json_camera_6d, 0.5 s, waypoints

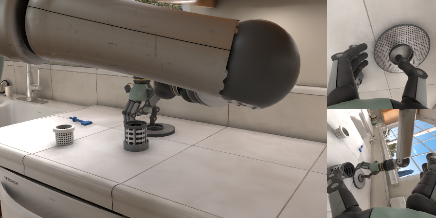R -54 -89 920, -61 -18 77, 18 -98 -9, 126, tips 0 -99 128, 23 98 132, 0 96 132, -23 98 131. L -75 52 1204, 0 98 22, 79 -13 60, 66, tips 0 43 145, 23 -41 147, 0 -41 147, -23 -41 147. Base. Camera 357, 0 -97 -22
{"right": {"position": [-0.054, -0.089, 0.920], "rotation": [-0.770, -0.080, -0.633, 0.177, -0.980, -0.092], "gripper": 0.126, "thumb": [0.000, -0.099, 0.128], "index": [0.023, 0.098, 0.132], "middle": [0.000, 0.096, 0.132], "ring": [-0.023, 0.098, 0.131]}, "left": {"position": [-0.075, 0.052, 1.204], "rotation": [-0.613, -0.175, 0.770, 0.790, -0.135, 0.598], "gripper": 0.066, "thumb": [0.000, 0.043, 0.145], "index": [0.023, -0.041, 0.147], "middle": [0.000, -0.041, 0.147], "ring": [-0.023, -0.041, 0.147]}, "base": [0.000, 0.000, 0.000]}

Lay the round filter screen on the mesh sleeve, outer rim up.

{"right": {"position": [-0.054, -0.089, 0.919], "rotation": [-0.770, -0.080, -0.633, 0.177, -0.980, -0.093], "gripper": 0.126, "thumb": [0.000, -0.099, 0.128], "index": [0.023, 0.098, 0.132], "middle": [0.000, 0.098, 0.132], "ring": [-0.023, 0.098, 0.132]}, "left": {"position": [-0.074, 0.072, 1.209], "rotation": [-0.603, -0.177, 0.778, 0.798, -0.129, 0.589], "gripper": 0.026, "thumb": [0.000, 0.023, 0.145], "index": [0.023, -0.020, 0.147], "middle": [0.000, -0.020, 0.147], "ring": [-0.023, -0.020, 0.147]}, "base": [0.000, 0.000, 0.001]}
